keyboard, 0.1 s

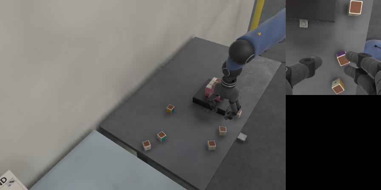R 303 895 780, -1 100 2, 81 2 -59, 41, tips 0 -33 176, 15 32 178, -15 31 178. Base. Camera 1013, -6 70 72, 100 8 0

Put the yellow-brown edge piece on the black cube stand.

> a8 f9 s19 e8
